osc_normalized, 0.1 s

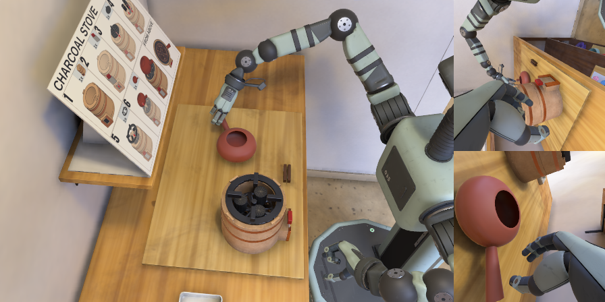R 579 -342 93, 36 -15 -92, 47 88 4, 34, tips 13 15 105, 20 62 106, 5 62 106, -8 34 56. L 409 232 191, 60 -14 -78, 23 97 0, 25, tips 12 -14 104, 13 -65 105, 5 -37 62, -9 -34 56. Base. Camera 694 575 1128, -9 -60 -80, -99 15 0

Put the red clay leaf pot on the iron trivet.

[-0.027, -0.007, -0.002, 0.082, 0.104, -0.115, 0.18, 0.000, 0.000, 0.000, 0.000, 0.000, 0.000, 0.000, 0.000, 0.000, 0.000, 0.000, 0.000, 0.000, 0.000, 0.000, 0.000, 0.000, 0.000, 0.39, 0.000, 0.000, 0.000, 0.000, 0.000, 0.000, 0.000, 0.000, 0.000, 0.000, 0.000, 0.000, 0.000, 0.000, 0.000]
